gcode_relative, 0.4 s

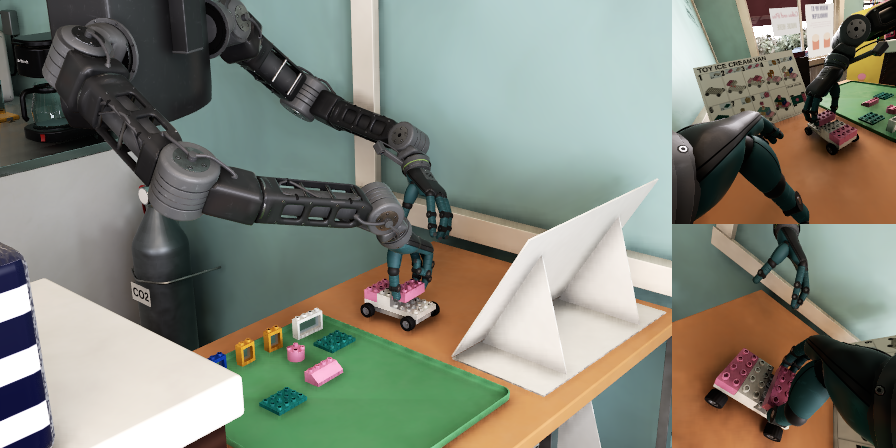R 561 -6 66, 0 0 -100, 30 95 0, 57, tips 15 11 124, 24 83 125, 6 84 125, -10 43 56. L 508 202 108, -8 -44 -90, -86 48 -16, 96, tips 15 12 123, 21 -106 124, 4 -106 125, -13 -107 122. Base. Camera 1085 -1497 776, -39 86 -34, 92 40 -3

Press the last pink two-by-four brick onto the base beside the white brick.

T1 G91 G1 X-0.2 Y0.4 Z-6.5 A0.0 B0.0 C0.0 S42.3
